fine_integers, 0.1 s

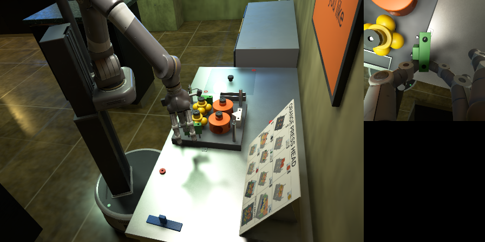R 366 -359 139, 11 -8 -99, -16 -99 6, 13, tips 0 -21 175, 30 95 177, 0 16 177, -30 95 176. Base. Camera 294 -1213 863, 5 77 -63, 97 -18 -14
36573,-35899,13941,30584,-2350,1819,1300,0,-2071,17515,3034,9464,17661,0,1560,17732,-3034,9469,17604,0,0,0

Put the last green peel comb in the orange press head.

37112,-33506,13460,30038,-5834,1652,0,0,459,16320,3034,9454,17668,0,-2248,15544,-3034,9471,17594,2,0,2
